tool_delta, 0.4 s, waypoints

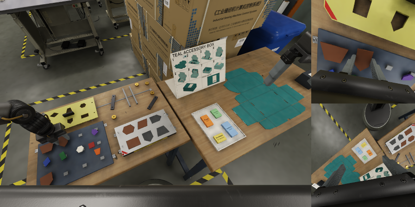R 362 259 261, 0 100 0, -100 0 0, 110. L -509 724 272, 0 100 0, 86 0 50, 43. Base. Head 0 54. Camera 744, 0 81 58, 100 0 0

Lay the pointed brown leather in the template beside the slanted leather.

R500500500 L497510482500500496496 B500500500
